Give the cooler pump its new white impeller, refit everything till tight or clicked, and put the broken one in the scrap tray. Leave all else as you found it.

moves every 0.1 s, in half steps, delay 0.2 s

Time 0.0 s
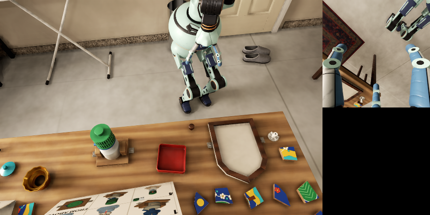C556 R538666430500600500593500537142t500418647i571541647m429541647e555548494

hold
B501499500
B502496500
B504493500
B507489500
B509486500
B511482500
B513479500
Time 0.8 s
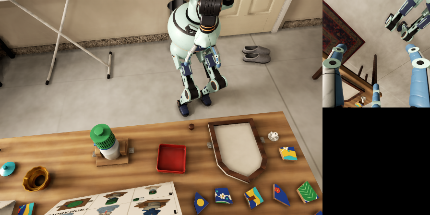C556 R536666427500600500593500537142t500418647i571541647m429541647e553548491

B515476500
B516474500
B517472500
B519469500
B520467500
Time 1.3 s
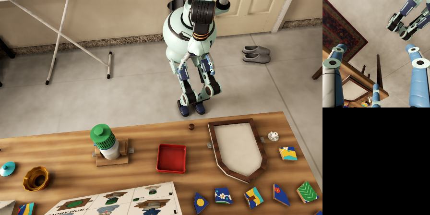C556 R528666415500600500593500537142t500418647i571541647m429541647e545548480

B522465500
B523464500
B523463500
B523462500
B523462500
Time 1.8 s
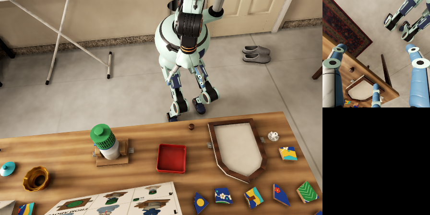C556 R515666398500600500593500537142t500418647i571541647m429541647e532548463

B524462499
B524462499
B523463500
B522464500
B521465500
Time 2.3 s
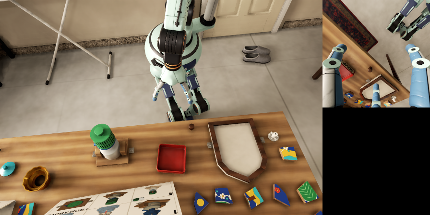C556 R500666378500600500593500537142t500418647i571541647m429541647e517548442

B520467500
B519469500
B518471500
B517473500
B515476500
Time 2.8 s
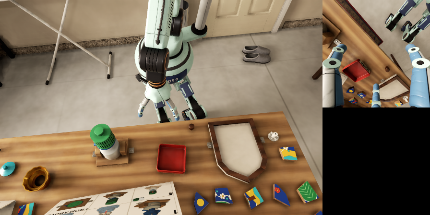C556 R487666360500600500593500537142t500418647i571541647m429541647e504548425

B513479500
B511482500
B509485500
B507489500
B505492500
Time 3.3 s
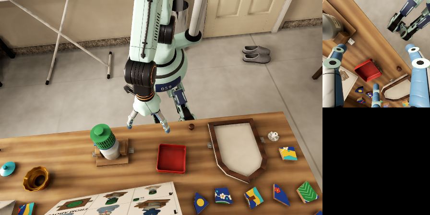C556 R478666348500600500593500537142t500418647i571541647m429541647e495548413

B503496500
hold
hold
hold
hold
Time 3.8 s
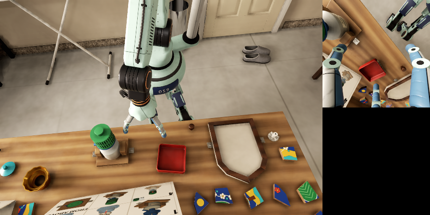C556 R475666344500600500593500537142t500418647i571541647m429541647e492548409

hold
R500484500t500511500i491495500m509495500
R496464498t500512500i490494500m510494500
R488442496t500510499i491495499m509495499
R478428490t500507499i491495499m509495499
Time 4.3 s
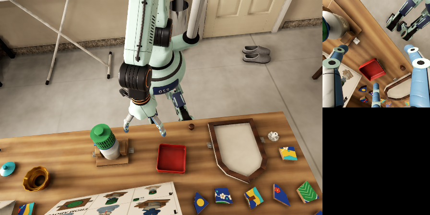C556 R475663344500600500593500537135t500425647i565538647m435538647e492547410

R462424484t500506500i490494500m510494500
R444428476t500506500i489494500m511494500
R428438470t500506500i489494500m511494500
R418454466t500507500i490494500m510494500
R412472462500500500500t500508500i490494500m510494500
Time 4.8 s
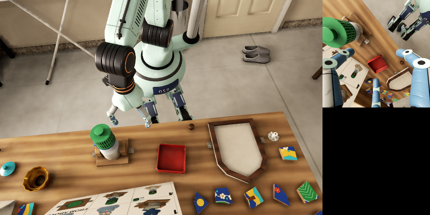C556 R465644340500600500593500537103t500437647i550529647m450529647e493546415

R410486462t500508500i490494500m510494500
R416504466t500509500i490494500m510494500
R428520472t500509500i490494500m510494500
R450528480t500511500i495497500m505497500
R474528488t500512500i496498500m504497500
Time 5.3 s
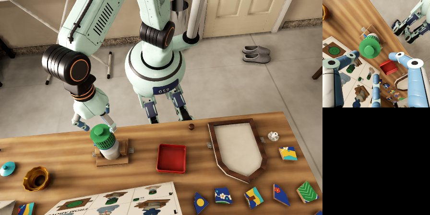C556 R441639331501600500593499537071t500450647i535520647m465520647e485550403

R492518496t500512500i496498500m504498500
Rt500503500i494497499m506497499
Rt500513496i479488492m520489492
R500500500t500506499i494496498m506496498
R500502500t500502501i505503502m495503502
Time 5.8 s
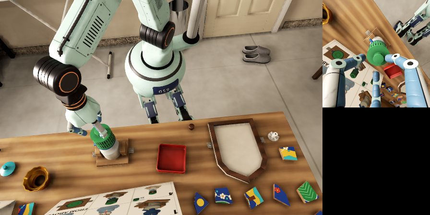C556 R436644329500600500593500537049t500464646i526515646m474515646e480552398

R502510504
R502520508
R502528508
R502530504
R500518500
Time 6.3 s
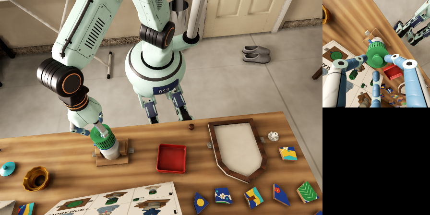C556 R436647330500600500593500537047t500468647i527516647m473516647e480552398

R500506500
hold
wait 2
R500502500
R500504500
R500506500
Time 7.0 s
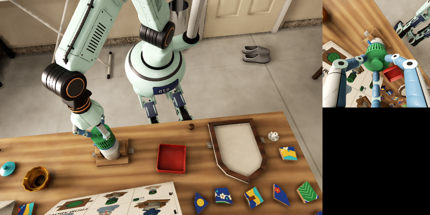C556 R437651330500600500593500537048t500468647i527516647m473516647e480553397

R500506500
R500500500
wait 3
Ri501500500
hold
Rt500505500i496497500m504497500
hold
Rt500505500i496498500m505497500
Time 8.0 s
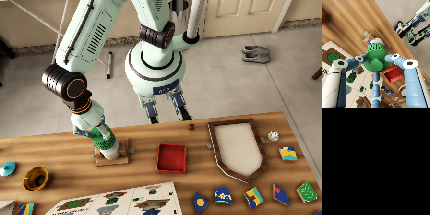C556 R436651330500600500593500537048t500468647i527516647m473516647e480553397

Rt500505500i495498500m505498500
Rt500505500i496498500m505498500
Rt500505500i496498500m505497500
Rt500505500i496497500m505497500
Rt500505500i496497500m501499500
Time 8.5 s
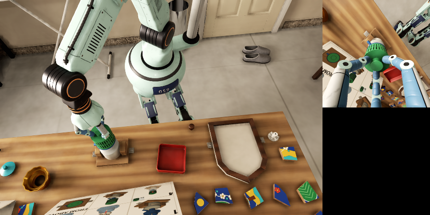C556 R436651330500600500593500537031t500477647i521512647m480512647e480553397

Rt500501500i495497500
Rt500507497i491495496m510494496
Rt500514493i483490490m520489489
Rt500517491i480488487m523487486
R500498500t500513494i484491491m518489490
R500492500
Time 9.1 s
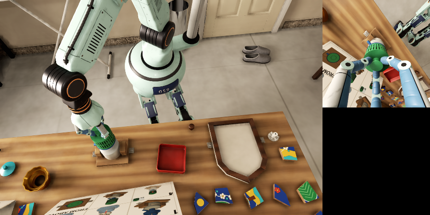C556 R437651330500600500593500537024t500481646i518510646m482510647e480553397

R500482500t500514493i483491490m519489489
R500460500t500516492i481489489m521488488
R500448500
R498442498
R494440494t500513494i484491491m518489490
R482448478i484492491
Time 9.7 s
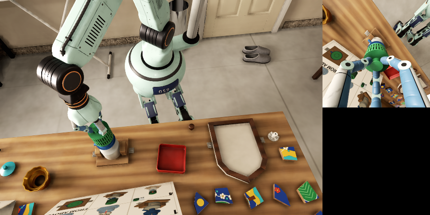C556 R437644330500600500593500537024t500481646i518510646m482510646e481552399

R470464460
R456486442t500515493i481490490m520488489
R446506430
R446534430t500516492i479489488m522487487
R450558436t500518491i477488486m524485485
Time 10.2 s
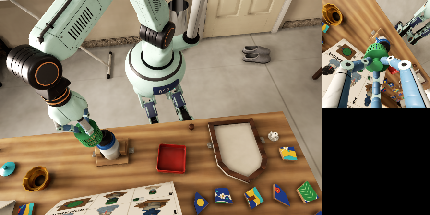C556 R430632322500600500593500537024t500481646i518510646m482511646e476555394

R458576446
R466590458
R476600468
R484602478
R490604484
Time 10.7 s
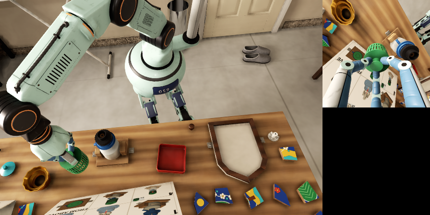C556 R418646307500600501593499537023t500481646i517510646m482510646e464570377

R494598490
R496586496
R498566500
R500542500
R500526500
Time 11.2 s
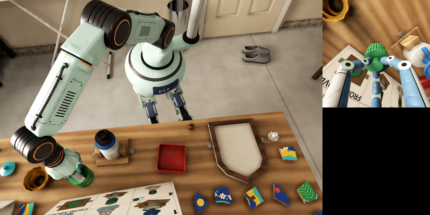C556 R414675302500600500593500537023t500481646i517510646m482510646e459581369

R500510500
hold
hold
Rt500514494i482491491m518489490
Rt500505498i494497497m507496497
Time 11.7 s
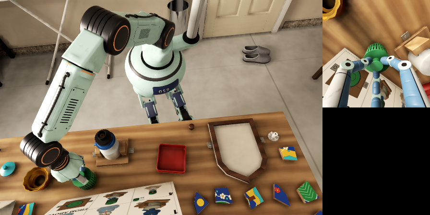C556 R414682302500600500593500537023t500481646i517510646m482510646e458583368

R500498500t500499500i501500500m499500500
R500496500t500497500i503501500m497501500
R500492500t500495500i504502500m496502500
R500486500500504500500t500482500i515509500m486508500
R500478500500526500500t500479500i517510500m483510500
R500474500500552500500t500485500i513508500m487508500
R500470500500578500500
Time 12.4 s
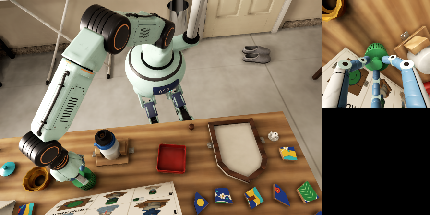C556 R414680302500600500593500536039t500473647i524513646m476514647e458582368

R500464500502598498500
R502456502502606498500
R504452504500608500500
R506450508500608500500
R508452512502608500500
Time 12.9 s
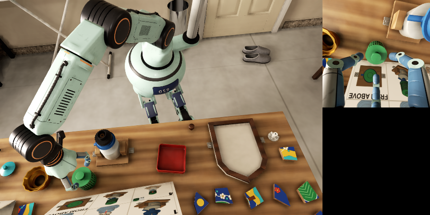C556 R414671302500600500592500461069t500458647i537521646m463521647e459579370

R510454514502608500500
R514454516500608498500
R516456522500608498500
R520460526502608500500
R524468528502608500500
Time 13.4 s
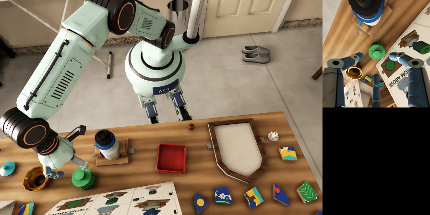C556 R417657305500600500513500401069t500458647i537521646m463521647e463571376

R526474530500610500500
R526480534500610498500
R528484538500608498500
R530492540502610500500
R530498538502608500500
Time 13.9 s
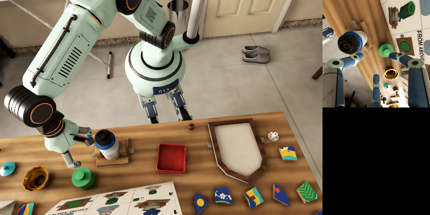C556 R424649314500600500421500438069t500458647i537521646m463521647e469563384

R530506538500608498500
R530512538500608498500
R526516534502610500500
R522520528502608500500
R518524522500608500500
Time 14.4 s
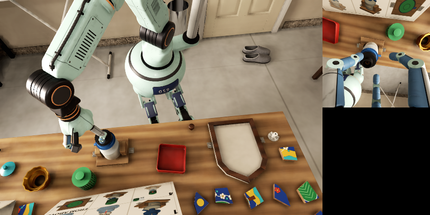C556 R432649324500600499407500537069t500458647i537521646m463521647e476556393

R514526518500608500500
R508528510502608498500
R504530506502606498500
R502528502500586500500
R502526500500566502500
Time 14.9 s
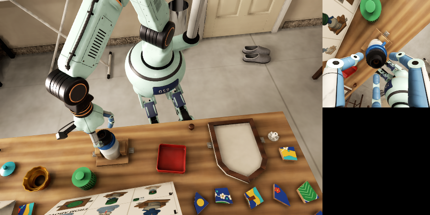C556 R436656330500600500485500599069t500458647i537521646m463521647e479554395

R500522500500536500500
R500516500
R498508500
hold
R500500500
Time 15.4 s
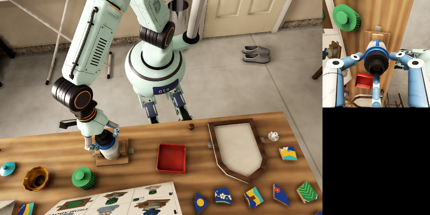C556 R437662330500600500535500594069t500458647i537521646m463521647e478555393

hold
Rt500505500i496498500m504497500
hold
Rt500505500i496498500m505497500
Rt500505500i496498500m505497500
Rt500505500i496498500m505497500
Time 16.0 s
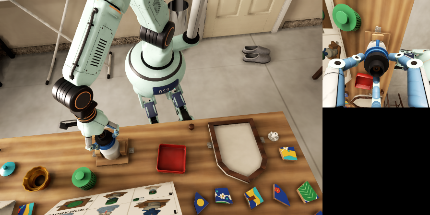C556 R437663330500600500534500594061t500462647i534520646m466519647e477556392

Rt500505500i496497500m501500500
Rt500500499i496497500
Rt500508498i491495498m511494497
Rt500522492i475485489m528483487
Rt500534484i462478476m541476474
R500500500500496500500t500536481i459476471m543475470
R500498500500478500500i460477472
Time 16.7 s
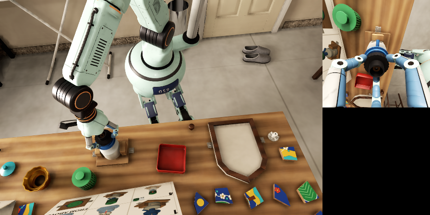C556 R437663330500600500534500594051t500467646i529517646m470517647e477556392

R500498500500454500500t500535482
R502498500500426500500i462475473
R502498502500404502500m544476471
R502498502500396502500
R500498502500394500500
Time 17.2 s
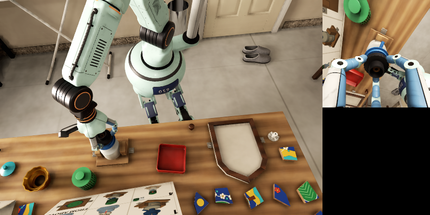C556 R437663330500600500493500600050t500468646i527518645m470517646e477556392

R500498502500394500500
R500498502498394500500
R498498502498396500500
R498498502500396500500
R498498502500396500500
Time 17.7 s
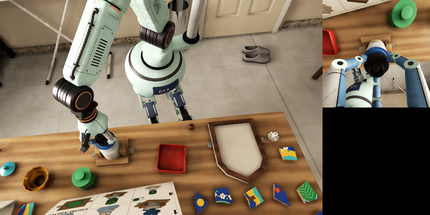C556 R437663330500600500412500547050t500468646i528516646m471518646e478555392

R498498500498396500500
R498498500498396500500i460477473m542473470
R496498500498396500500
R496498500498396500500
R496498500498394500500
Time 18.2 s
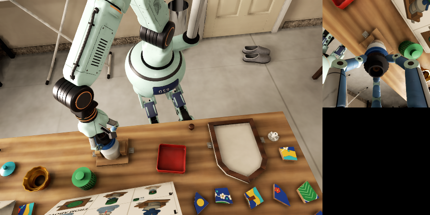C556 R437663330500600500413500451050t500468646i528516646m471517646e478555392

R496498500500396500500
R496498498500396500500
R498498498498396500500
R498498498498394500500m541474471
R498498498498394500500
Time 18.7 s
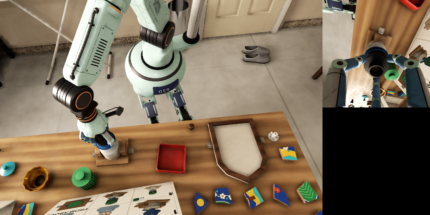C556 R437663330500600501484501401050t500468646i528516646m471517646e478556392

R498498498500396500500
R498498498500396500500
R498498498498394500500
R498498498498396500500
R498498498500396500500
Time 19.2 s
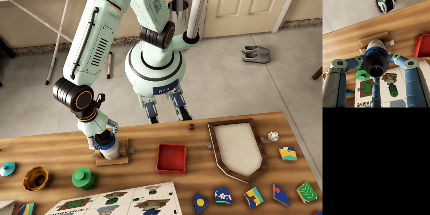C556 R437662331500600500581500442050t500468646i528517646m471517646e478555393

R500498498500396500500
R500498498500394500500
R500498498500396500500
R500498498500402500500
R500498498500440500500
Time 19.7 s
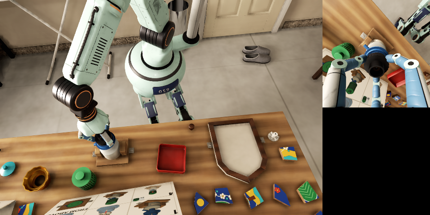C556 R437662330500600500593500537050t500468646i528517646m471517646e478555393

R500498500500478500500
hold
hold
hold
Ri460477473m541473471
hold
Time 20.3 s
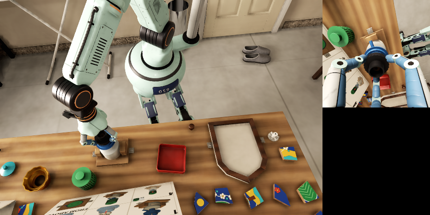C556 R437662330500600500573500569050t500468646i528517646m471517646e478555393

R500496498
hold
hold
R500500500
hold
hold
hold
R500500500
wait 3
Rt500526489i470483484m531479483
Rt500508498i490495497m510493497
Rt500499500i501500500m499500500
Rt500497500i502501500m498501500
Rt500495500i504502500m496502500
Rt500494500i505503500m495503500
Rt500495500i505502500m496502500
Rm498501500
R500500500500510500500
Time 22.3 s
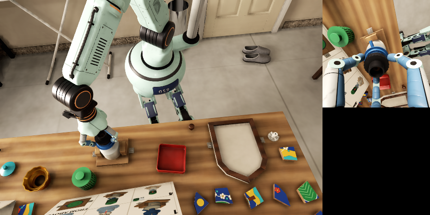C556 R437662330500600500573500569063t500461646i533520646m465520646e478555393

R500498500500548500500
R500496500500584500500
R502496500500600500500
R500500500500602500500
R500500500500602500500
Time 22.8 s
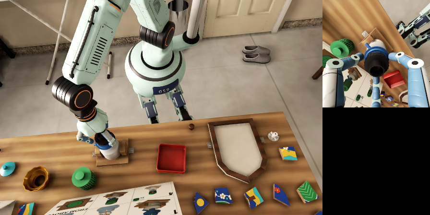C556 R437662330500600500595500531066t500459646i536520646m464521646e478555393

R500500500502602498500
R500500500500602498500
R500500500500602500500
R500500500502602500500
R500500500500602500500
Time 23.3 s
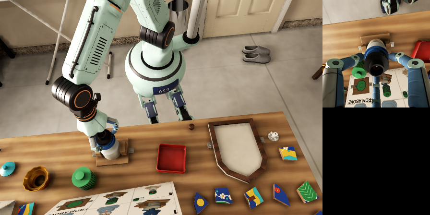C556 R437662330500600500579500439066t500459646i536520646m464521646e478555393

R500500500500602500500
R500500500500600500500
R500500500500602500500
R500500500500602498500
R500500500500602498500
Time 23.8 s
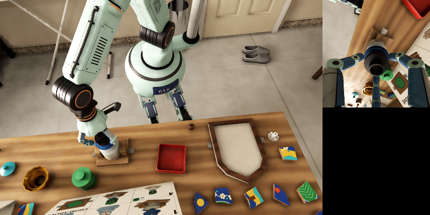C556 R437662330500600500503500400066t500459646i536520646m464521646e478555393

R500500500500602500500
R500500500500600500500
R500500500500602500500
R500500502502602500500
R500500500500602500500
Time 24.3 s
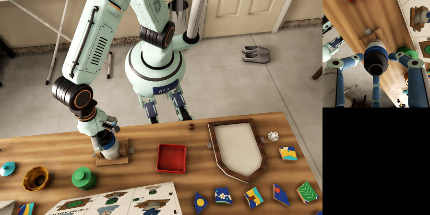C556 R437662330500600500414500450066t500459646i536520646m464521646e478555393

R500500500500602500500
R500500500500604500500
R500500500500602500500
R500500500500602500500
R500500500500600500500
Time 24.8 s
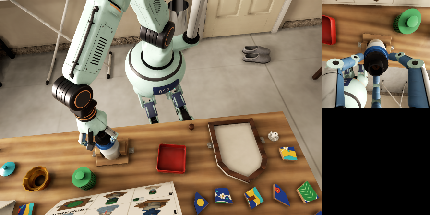C556 R437662330500600500410500544066t500459646i536520646m464521646e478555393

R500500500500604500500
R500500502500602500500
R500500502500602500500
R500500500500602500500
R500500498500592500500
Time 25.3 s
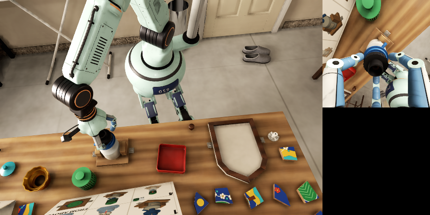C556 R437662331500600500486500599066t500459646i536520646m464521646e478555393

R500500500500554500500
hold
R500500500
hold
hold
